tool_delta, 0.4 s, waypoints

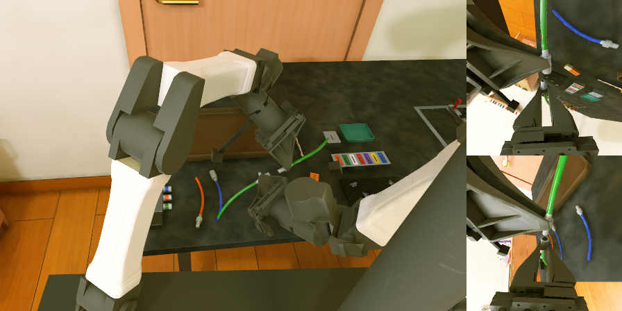R 104 576 487, -59 39 71, 43 89 -14, 13. L 147 550 510, 71 68 -17, -23 45 86, 12. Camera 701, 4 72 69, 100 -6 0

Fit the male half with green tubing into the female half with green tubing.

R499499500501500500495 L501502498500499500495
